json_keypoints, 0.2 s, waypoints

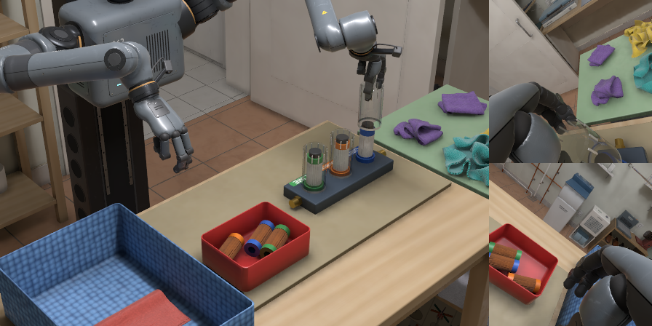R 536 -206 1078, 0 0 -100, 100 0 0, 48, tips 17 14 124, 26 79 125, 6 79 125, -13 40 66. L 593 350 1074, 1 1 -100, 48 -88 0, 49, tips 16 -13 124, 26 -79 124, 6 -79 124, -14 -42 56. Base. Camera 1737 -1019 1990, -64 54 -54, 65 76 -1
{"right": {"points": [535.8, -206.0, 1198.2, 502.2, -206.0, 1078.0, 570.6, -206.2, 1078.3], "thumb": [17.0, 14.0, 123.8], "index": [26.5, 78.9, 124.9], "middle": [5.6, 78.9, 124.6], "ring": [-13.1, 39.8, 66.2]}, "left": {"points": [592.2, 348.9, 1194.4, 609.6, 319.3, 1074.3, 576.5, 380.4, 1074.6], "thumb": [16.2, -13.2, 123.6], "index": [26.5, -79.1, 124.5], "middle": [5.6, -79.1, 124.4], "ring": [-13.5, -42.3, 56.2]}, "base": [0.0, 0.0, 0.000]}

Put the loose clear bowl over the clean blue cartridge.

{"right": {"points": [536.6, -205.9, 1198.1, 503.0, -206.0, 1078.0, 571.2, -206.1, 1078.3], "thumb": [17.0, 13.7, 124.1], "index": [26.2, 78.9, 124.9], "middle": [5.6, 79.3, 124.6], "ring": [-13.3, 40.0, 65.7]}, "left": {"points": [592.0, 349.4, 1145.5, 605.6, 325.8, 1025.5, 578.7, 373.4, 1025.5], "thumb": [18.4, -40.5, 118.3], "index": [25.6, -65.0, 122.5], "middle": [5.6, -64.9, 121.1], "ring": [-13.4, -42.3, 56.1]}}
